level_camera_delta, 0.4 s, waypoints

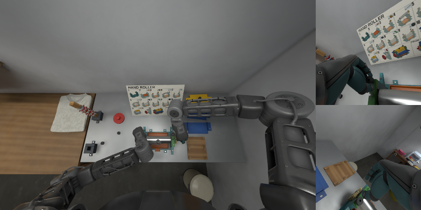R 134 665 68, 0 100 -1, 35 -1 -94, 32, tips 15 23 124, 24 71 125, 6 70 125, -10 41 66. L -104 739 76, -1 100 1, 50 1 -87, 17, tips 15 -28 124, 23 -61 126, 6 -60 125, -10 -43 56. Base. Head 0 69. Camera 1722, 0 93 36, 100 0 0

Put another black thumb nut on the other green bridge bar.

R473524507501439500501t500500500i499501500m500500500r500500500 L500500500500500500486t502485496i499510497m501504498r500500500 B500500500
